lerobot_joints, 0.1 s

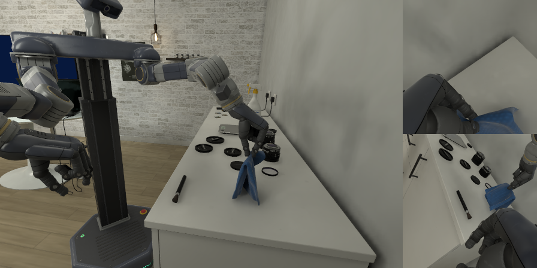R joints -1 78 46 31 1 -115 -101, 619 -167 119, 0 18 -98, -7 98 18, 13, tips 15 27 124, 15 67 126, 7 44 74, -10 40 66, -22 39 60. L joints 14 95 -98 38 63 -79 77, 722 240 134, 1 1 -100, -65 -76 -1, 0, tips 13 -41 125, 16 -55 126, 6 -45 63, -10 -43 56, -22 -42 51. Torso joints 548. Camera 1041 -164 346, -77 56 -31, 58 81 3
{"right_j1.pos": -0.7, "right_j2.pos": 77.8, "right_j3.pos": 46.3, "right_j4.pos": 31.0, "right_j5.pos": 1.2, "right_j6.pos": -114.6, "right_j7.pos": -100.9, "right_grip.pos": 14, "right_thumb_x.pos": 15.2, "right_thumb_y.pos": 26.9, "right_thumb_z.pos": 124.1, "right_index_x.pos": 15.1, "right_index_y.pos": 66.6, "right_index_z.pos": 125.6, "right_middle_x.pos": 6.6, "right_middle_y.pos": 43.5, "right_middle_z.pos": 74.1, "right_ring_x.pos": -10.2, "right_ring_y.pos": 40.0, "right_ring_z.pos": 66.0, "right_little_x.pos": -21.5, "right_little_y.pos": 39.4, "right_little_z.pos": 59.5, "left_j1.pos": 14.2, "left_j2.pos": 95.2, "left_j3.pos": -97.6, "left_j4.pos": 38.5, "left_j5.pos": 62.6, "left_j6.pos": -79.2, "left_j7.pos": 77.3, "left_grip.pos": 0, "left_thumb_x.pos": 12.7, "left_thumb_y.pos": -40.5, "left_thumb_z.pos": 125.1, "left_index_x.pos": 16.1, "left_index_y.pos": -54.6, "left_index_z.pos": 126.4, "left_middle_x.pos": 6.1, "left_middle_y.pos": -44.8, "left_middle_z.pos": 62.6, "left_ring_x.pos": -10.4, "left_ring_y.pos": -43.3, "left_ring_z.pos": 56.1, "left_little_x.pos": -21.9, "left_little_y.pos": -41.8, "left_little_z.pos": 50.8, "t1.pos": 548.4}

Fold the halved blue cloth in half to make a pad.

{"right_j1.pos": -0.7, "right_j2.pos": 77.8, "right_j3.pos": 46.3, "right_j4.pos": 31.1, "right_j5.pos": 1.2, "right_j6.pos": -114.6, "right_j7.pos": -100.9, "right_grip.pos": 13, "right_thumb_x.pos": 15.1, "right_thumb_y.pos": 26.7, "right_thumb_z.pos": 123.7, "right_index_x.pos": 15.0, "right_index_y.pos": 66.2, "right_index_z.pos": 125.5, "right_middle_x.pos": 6.5, "right_middle_y.pos": 43.7, "right_middle_z.pos": 74.2, "right_ring_x.pos": -10.2, "right_ring_y.pos": 39.9, "right_ring_z.pos": 65.8, "right_little_x.pos": -20.9, "right_little_y.pos": 39.6, "right_little_z.pos": 59.0, "left_j1.pos": 12.3, "left_j2.pos": 95.4, "left_j3.pos": -96.5, "left_j4.pos": 30.5, "left_j5.pos": 63.1, "left_j6.pos": -77.4, "left_j7.pos": 71.2, "left_grip.pos": 1, "left_thumb_x.pos": 17.6, "left_thumb_y.pos": -65.5, "left_thumb_z.pos": 114.6, "left_index_x.pos": 21.1, "left_index_y.pos": -29.1, "left_index_z.pos": 115.4, "left_middle_x.pos": 6.1, "left_middle_y.pos": -44.8, "left_middle_z.pos": 62.5, "left_ring_x.pos": -10.6, "left_ring_y.pos": -43.5, "left_ring_z.pos": 56.0, "left_little_x.pos": -21.5, "left_little_y.pos": -41.8, "left_little_z.pos": 50.7, "t1.pos": 548.4}
